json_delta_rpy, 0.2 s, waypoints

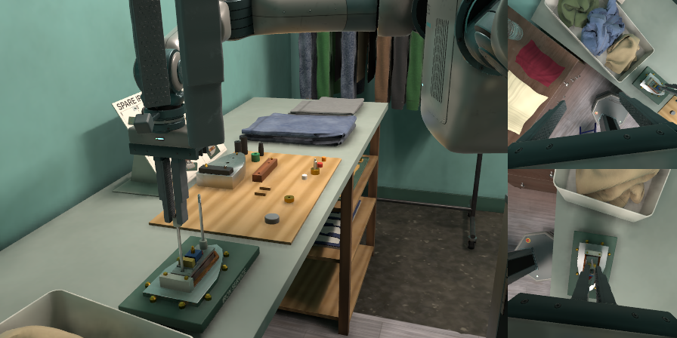R 576 70 172, 0 0 -100, 96 -27 0, 14. L 444 480 470, 0 0 -100, 50 -86 0, 128. Base. Camera 338 871 565, 11 -93 -35, -99 -10 -4

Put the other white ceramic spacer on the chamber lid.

{"right": {"position": {"x": 0.2, "y": 0.7, "z": -11.0}, "grip": 0.04}, "left": {"position": {"x": 0.2, "y": -0.1, "z": -0.1}}, "base": {"forward": 0.0, "left": 0.1, "turn_left": 0.0}}
